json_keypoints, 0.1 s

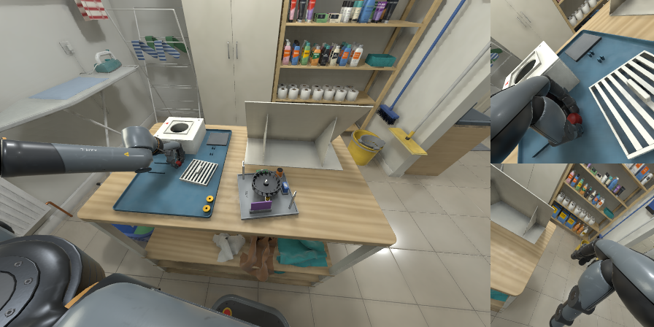R 380 -419 372, 1 0 -100, 100 0 1, 96, tips 17 -13 122, 29 106 123, 6 107 125, -18 107 121. L 535 421 20, 0 0 -100, -100 -5 0, 18, tips 17 -28 123, 25 -62 124, 6 -63 124, -13 -40 65. Base. Head 15 45. Camera 128 20 512, 68 18 -71, 25 -97 0
{"right": {"points": [378.5, -418.9, 491.8, 321.7, -419.2, 371.3, 437.7, -418.6, 372.4], "thumb": [16.9, -12.7, 121.9], "index": [29.1, 106.0, 123.5], "middle": [5.6, 107.0, 124.6], "ring": [-18.0, 106.8, 121.1]}, "left": {"points": [534.6, 421.1, 140.0, 515.9, 420.1, 20.0, 553.8, 421.8, 20.1], "thumb": [17.0, -28.0, 123.1], "index": [24.8, -61.7, 124.2], "middle": [5.6, -63.2, 124.5], "ring": [-13.1, -40.2, 65.0]}, "base": [0.0, 0.0, 0.000], "head": [0.254, 0.790]}

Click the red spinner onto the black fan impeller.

{"right": {"points": [379.2, -418.7, 491.7, 322.3, -419.0, 371.1, 438.3, -418.4, 372.2], "thumb": [16.8, -12.7, 121.9], "index": [29.1, 105.9, 123.5]}, "left": {"points": [535.1, 421.3, 139.2, 524.4, 420.7, 19.2, 546.5, 421.7, 19.2], "thumb": [18.6, -48.2, 116.7], "index": [23.8, -51.7, 121.2], "middle": [5.6, -53.2, 120.5], "ring": [-13.1, -40.2, 62.0]}}
